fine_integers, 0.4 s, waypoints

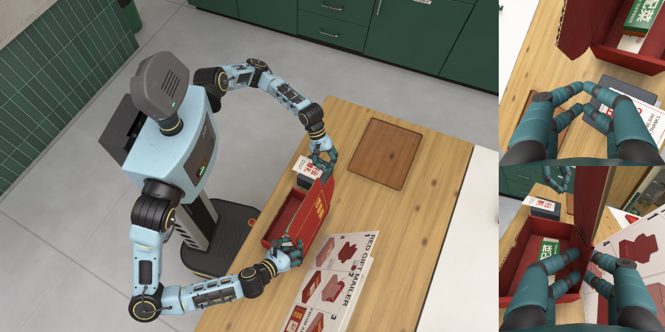R 445 -137 953, 46 77 -44, 88 -33 34, 1, tips 19 -9 127, 19 8 128, -19 6 127, -19 -8 127. L 491 189 933, 42 -42 -80, -91 -18 -38, 0, tips 19 8 130, 19 -5 129, -19 -5 129, -19 8 129. Base. Camera 500 -453 2088, -23 44 -87, 95 28 -11
44459,-13736,95329,-18294,-15659,-14284,109,1864,-944,12739,1857,785,12768,-1857,622,12655,-1857,-764,12678,49100,18930,93331,21837,-19856,9793,0,1884,786,12958,1857,-486,12924,-1857,-470,12902,-1857,807,12921,0,0,0

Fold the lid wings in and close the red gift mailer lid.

44612,-13820,94829,-18354,-15655,-14138,0,1849,231,12156,1857,-1509,11370,-1857,-1975,10853,-1857,2236,10278,53219,19096,95331,15400,-25001,10558,354,1884,1048,13123,1857,-956,13088,-1857,-1030,13061,-1857,983,13077,-21,-66,6
